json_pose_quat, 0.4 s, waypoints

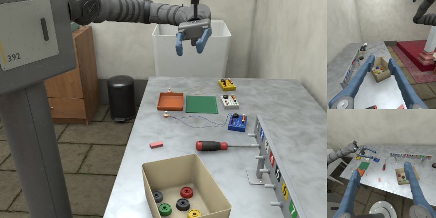R 348 -62 540, 48 72 -50, 80 -59 -9, 124. L 459 255 331, 38 -92 -13, -92 -35 -19, 39. Camera 850 -454 558, -50 74 -46, 83 56 -1
{"right": {"position": [0.348, -0.062, 0.540], "rotation": [0.259, -0.783, -0.369, -0.429], "gripper": 0.124}, "left": {"position": [0.459, 0.255, 0.331], "rotation": [0.312, 0.582, -0.478, 0.580], "gripper": 0.039}}

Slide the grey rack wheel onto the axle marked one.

{"left": {"position": [0.501, 0.144, 0.217], "rotation": [0.223, 0.686, -0.272, 0.637]}}
